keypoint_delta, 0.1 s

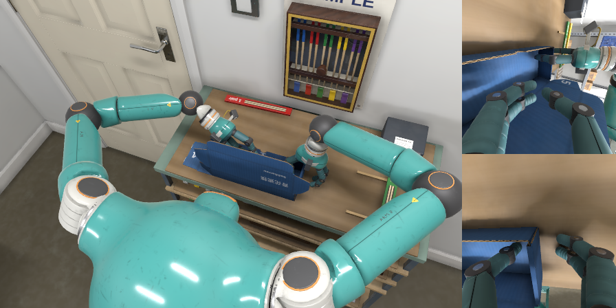R 129 975 551, -15 99 -1, 91 13 -40, 54, tips 0 -36 145, 12 35 145, -12 34 147. L -21 899 587, 71 52 -47, 48 -85 -22, 7, tips 0 13 145, 12 -12 147, -12 -11 146. Base. Camera 1855, -8 83 55, 100 9 0

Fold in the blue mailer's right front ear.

R499483501486498506515502493t500497500i500518499m500509499 L460499523512496517508504518t500500500i500500500m500500500 B500500500
